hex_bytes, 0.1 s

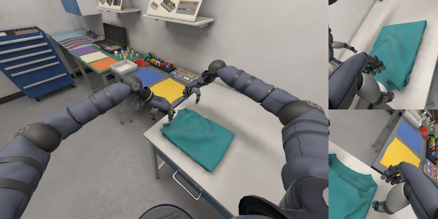R 156 450 531, 7 99 -12, -73 13 68, 56, tips 15 12 125, 21 82 125, 4 82 125, -13 83 122, -28 85 109. L -9 447 380, 2 100 0, -99 2 -12, 55, tips 15 -12 124, 21 -82 125, 4 -82 125, -13 -82 122, -27 -85 109. Base. Head -14 45. Camera 1392, 0 71 71, 100 0 0

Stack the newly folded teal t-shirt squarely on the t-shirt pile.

7FF80B80A7F58057FF6A58008008008008008008008008007FF80E8008008008008068008097F37FD71A682800800800800800800800800800800800800800800800800800800800800
